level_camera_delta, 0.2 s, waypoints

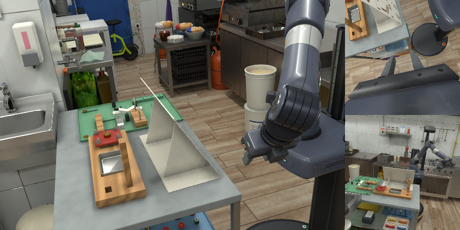R 164 448 660, -16 82 55, 96 0 28, 42. Base. Camera 1556, -4 43 90, 100 8 0

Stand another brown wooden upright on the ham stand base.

R500500500 B499446498
